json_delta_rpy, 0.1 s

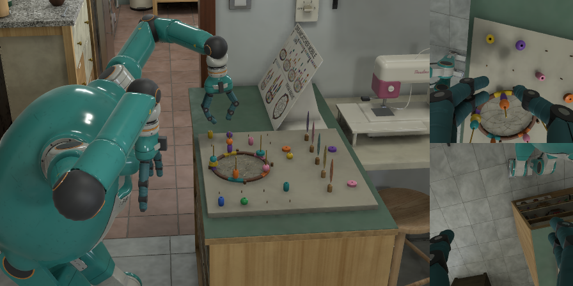R 262 -238 1055, 0 0 -100, 0 100 0, 126, tips 0 -75 146, 12 74 147, -12 74 147. L 378 355 956, 6 0 -100, 95 31 6, 33, tips 0 25 146, 12 -25 146, -12 -24 146. Base. Camera 531 -1449 1826, -8 88 -47, 100 9 -1

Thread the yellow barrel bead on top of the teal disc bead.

{"left": {"position": {"x": -8.0, "y": 12.9, "z": -11.3}, "rotation": {"roll": 0.0, "pitch": 0.6, "yaw": 0.3}}}
